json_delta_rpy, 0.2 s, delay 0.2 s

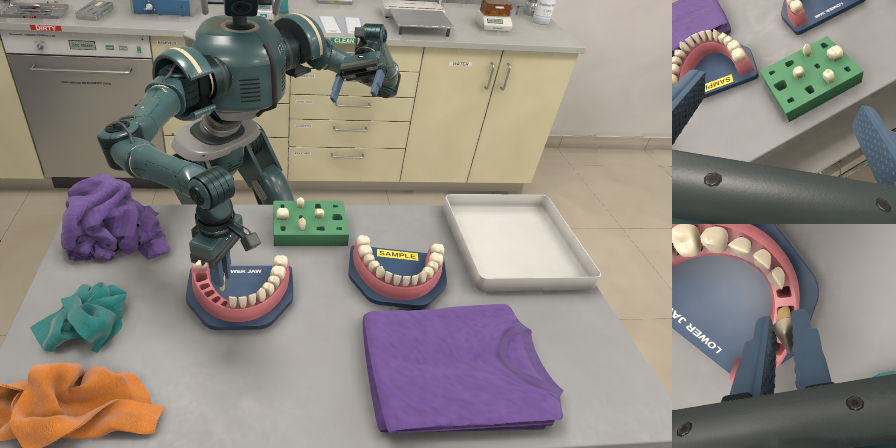R 513 -511 128, 2 1 -100, 30 -95 -1, 14. L 372 73 275, 36 -82 -44, -90 -18 -39, 110. Base. Camera 1112 -986 870, -45 64 -62, 77 63 8

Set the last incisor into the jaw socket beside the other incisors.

{"right": {"position": {"x": 0.7, "y": 0.4, "z": -12.8}, "rotation": {"roll": -0.2, "pitch": 1.0, "yaw": 0.4}, "grip": 0.00}}
